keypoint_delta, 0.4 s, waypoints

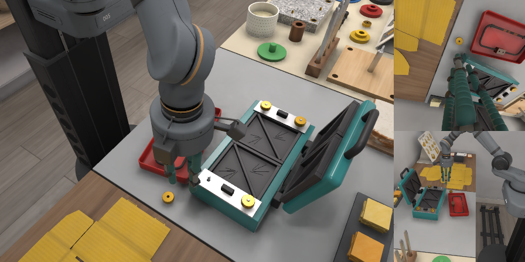R -19 529 323, 0 100 0, -58 0 82, 36. Base. Camera 647, 1 77 64, 100 -1 0

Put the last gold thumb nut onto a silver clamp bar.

R459521510521501534477500470
